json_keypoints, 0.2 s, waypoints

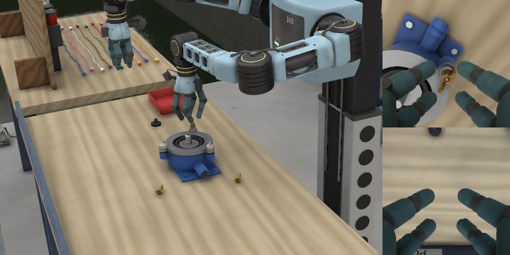R 568 -252 252, 0 0 -100, 0 100 0, 22, tips 19 -19 131, 19 19 131, -19 19 131, -19 -19 131. L 426 -42 122, 0 0 -100, -86 -51 0, 20, tips 19 18 131, 19 -18 131, -19 -18 131, -19 18 131. Base. Camera 1001 1622 907, -30 -86 -42, -93 35 -6
{"right": {"points": [568.5, -251.6, 371.9, 568.4, -272.8, 251.9, 568.5, -230.4, 251.9], "thumb": [18.6, -19.3, 131.3], "index": [18.6, 19.4, 131.2], "middle": [-18.6, 19.4, 131.2], "ring": [-18.6, -19.4, 131.2]}, "left": {"points": [426.6, -42.3, 241.8, 408.9, -52.3, 121.8, 443.7, -31.9, 121.7], "thumb": [19.1, 18.2, 130.7], "index": [18.6, -18.3, 130.8], "middle": [-18.6, -18.1, 130.6], "ring": [-18.6, 17.9, 131.1]}, "base": [0.0, 0.0, 0.000]}

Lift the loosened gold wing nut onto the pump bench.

{"right": {"points": [568.6, -251.4, 371.9, 568.5, -272.7, 252.0, 568.5, -230.5, 251.9], "thumb": [18.6, -19.2, 131.3], "index": [18.6, 19.1, 131.6], "middle": [-18.6, 19.1, 131.6], "ring": [-18.6, -19.0, 131.6]}, "left": {"points": [423.2, -43.2, 232.2, 402.8, -42.6, 112.3, 443.1, -43.0, 112.2], "thumb": [19.1, 19.0, 130.8], "index": [18.6, -18.6, 130.9], "middle": [-18.6, -18.4, 130.5], "ring": [-18.6, 17.6, 131.0]}, "base": [0.0, 0.1, 0.000]}
